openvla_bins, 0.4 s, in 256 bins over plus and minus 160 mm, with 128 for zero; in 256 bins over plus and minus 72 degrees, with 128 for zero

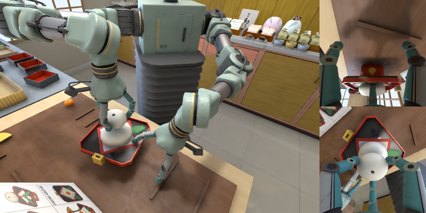R -144 33 493, -5 78 63, 11 -62 78, 71, tips 0 -44 146, 37 21 147, -39 23 147. L -12 156 526, -40 62 67, 14 77 -63, 142, tips 0 82 147, 71 -41 147, -71 -41 147. Base. Camera 515, 5 -77 -63

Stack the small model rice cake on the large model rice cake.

127 141 139 128 128 128 101 128 128 128 128 128 128 128 128 128 128 128 128 128 128 128 255 128 128 128 128 128 128 128 128 128 128 128 128
